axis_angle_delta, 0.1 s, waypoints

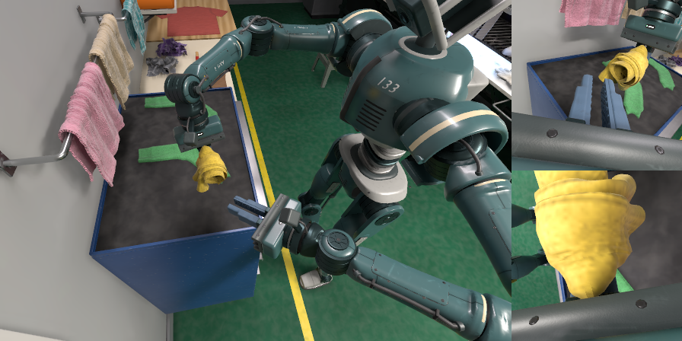R 523 44 1107, -17 24 -95, 98 17 -13, 3. L 476 218 1172, 73 -66 -17, -67 -74 1, 13. Base. Camera 506 489 1639, -14 -60 -79, -98 18 4

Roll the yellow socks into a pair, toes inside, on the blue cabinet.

right position: -1.0 1.8 -0.5; rotation: 0.11 0.39 -0.91 15.8; gripper: 0.4
left position: 0.0 0.0 0.0; rotation: 0.78 -0.62 0.04 0.6
base: -0.1 -0.1 -0.1
